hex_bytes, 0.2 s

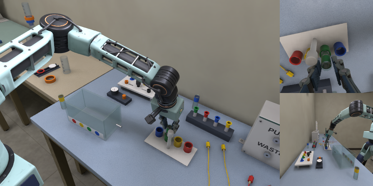R 128 596 553, 18 95 26, -84 1 54, 30. Base. Camera 1443, 1 62 79, 100 -2 0

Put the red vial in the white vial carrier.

7DE7FE75A800800800C92800800800
